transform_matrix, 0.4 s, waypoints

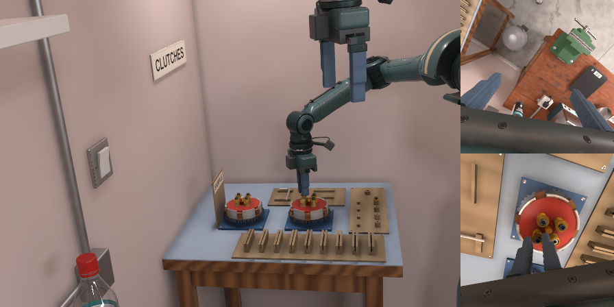R 398 -447 88, 0 0 -100, -10 99 0, 16. L 516 213 537, 0 0 -100, 0 100 0, 110. Base. Camera 823 1022 724, -14 -94 -31, -98 18 -9
right matrix: -0.995 -0.101 0.002 0.398 -0.101 0.995 0.004 -0.447 -0.003 0.004 -1.000 0.088; gripper: 0.016
left matrix: -1.000 -0.001 0.002 0.516 -0.001 1.000 0.000 0.213 -0.002 0.000 -1.000 0.537; gripper: 0.110
base: 0.000 0.000 0.000

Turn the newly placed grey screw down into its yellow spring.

right matrix: -0.486 -0.874 -0.002 0.397 -0.874 0.486 0.005 -0.447 -0.004 0.005 -1.000 0.088
